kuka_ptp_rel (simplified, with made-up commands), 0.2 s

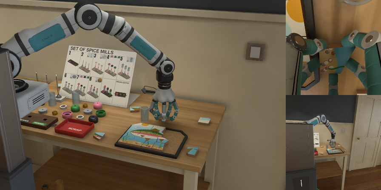R joints 50 58 74 1 48 3, 476 -497 49, 0 1 -100, 59 -81 -1, 50, tips 0 -31 146, 34 -13 146, 17 24 146, -23 32 146, -29 -10 146. Torso joints 783. Base. Camera -901 -921 781, 86 33 -40, 35 -94 -1

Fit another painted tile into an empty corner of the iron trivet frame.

PTP_REL {A1 4.51, A2 -2.09, A3 2.77, A4 0.49, A5 0.12, A6 -4.86}
GRIP(35.3)
SET_index({index_x 0.9, index_y 1.0, index_z 0.0})
